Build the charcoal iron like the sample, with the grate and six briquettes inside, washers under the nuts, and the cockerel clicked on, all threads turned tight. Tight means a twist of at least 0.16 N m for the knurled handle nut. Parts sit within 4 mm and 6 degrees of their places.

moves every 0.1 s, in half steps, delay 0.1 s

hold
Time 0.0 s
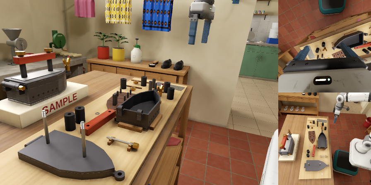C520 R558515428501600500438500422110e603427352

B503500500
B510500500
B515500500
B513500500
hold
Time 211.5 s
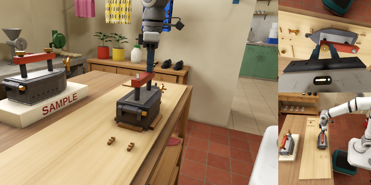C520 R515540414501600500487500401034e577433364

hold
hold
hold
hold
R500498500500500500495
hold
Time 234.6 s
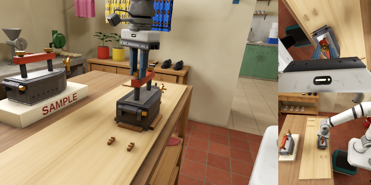C520 R505538389501600500436500577026e576431354

R500500500500614502500
R500500500500608500500
R500500500500570500500
R500500500500526500510
R500500500500502500507
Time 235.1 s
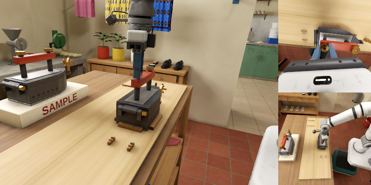C520 R505538389500600500522500597026e576431354

R500500500500490500500
R500500500500452500500
R500500500500412500500
R500500500500390500500
R500500500500386500500
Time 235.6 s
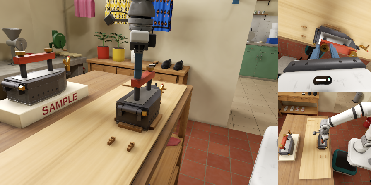C520 R505539389500600500491500600033e576431354

R500500500502384500500
R500500500502384500500
R500500500500384500500
R500500500500384500500
R500500500500386500500
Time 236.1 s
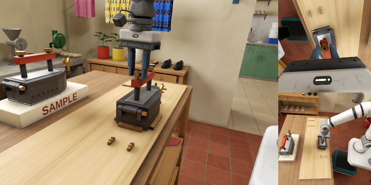C520 R505539389500600500409500542033e576431353

R500498500500386498500
R500498500500384498500
R500500500500384500500
R502500500500386500500
R502500500502386500500
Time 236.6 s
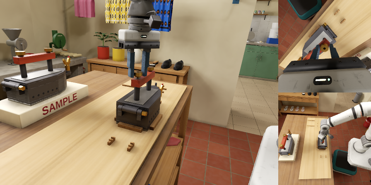C520 R504539389500600500418500443033e576431354

R500500500502384500500
R500500500500384500500
R500500500500386500500
R500500500500386500500
R500498500502384500500
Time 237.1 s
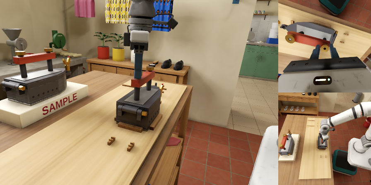C520 R505539389500600500508500400033e576431354

R500498500502384500500
R500500500502384498500
R500500500502386498500
R500500500500386500500
R500500500500384500500
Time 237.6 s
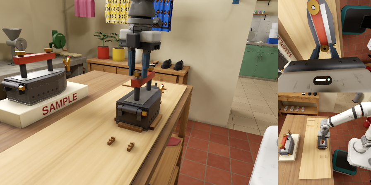C520 R504539389500600501590500457033e576431354

R500500500500384500500
R500500498500384500500
R500498500500386500500
R500498500502394500500
R500500500502432500500
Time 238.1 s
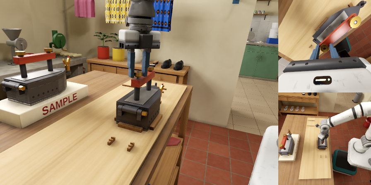C520 R505539389500600500582500557033e576431354

R500500500500472500500
R500500500
R500500500500500500489
hold
hold
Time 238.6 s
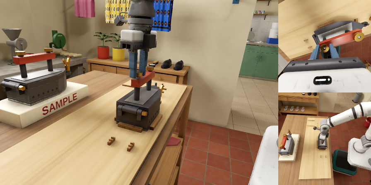C520 R504539389500600500561500579033e576431354

hold
R500500500500502500494
hold
hold
R500500500500546500500
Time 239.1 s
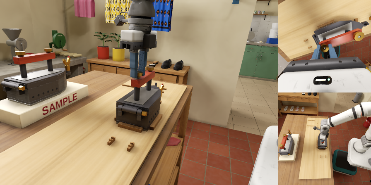C520 R504539389500600500562500579026e576431354

R500500500500592500500
R500500500500614500500
R500500500498614502500
R500500500498616502500
R500500500500616500500
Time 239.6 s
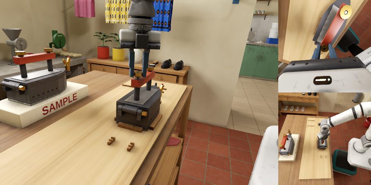C520 R505539389500600500600500507026e576431354

R500500500500616500500
R500500500500616500500
R500500500500616500500
R500500500500614502500
R500500500500614502500
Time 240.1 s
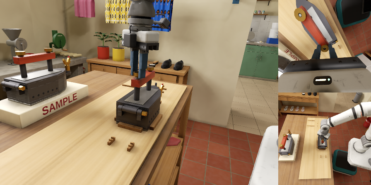C520 R505539389500600500555500417026e576431354

R500500500500616500500
R500500500498616500500
R500500500498616502500
R500500500500616502500
R500500500500616500500
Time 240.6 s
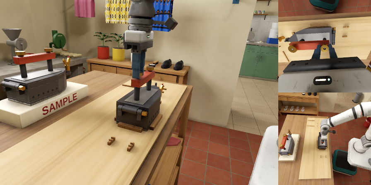C520 R505539389500600500456500410026e576431354

R500500500498614500500
R500500500498614502500
R500500500500616502500
R500500502500616500500
R500500502500616500500
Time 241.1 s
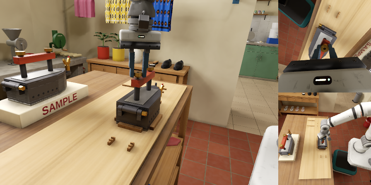C520 R505539389500600500400500493026e576431354

R500500500500616502500
R500500500500616502500
R500500500500616502500
R500500500500616500500
R500500500500614500500
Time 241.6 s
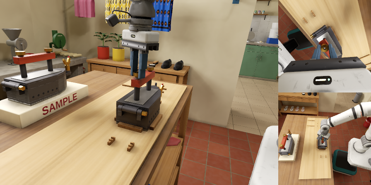C520 R504539389500600500445500583026e576431354

R500500500500614500500
R500500500500608500500
R500500500500570500500
R500500500500526500510
R500500500500504500507
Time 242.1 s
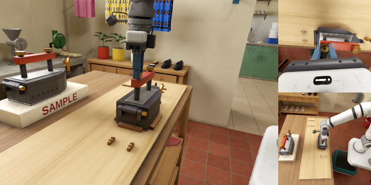C520 R504539389500600500524500597026e576431354

R500500500500490500500
R500500500500452500500
R500500500500410500500
R500500500500390500500
R502498500500386500500
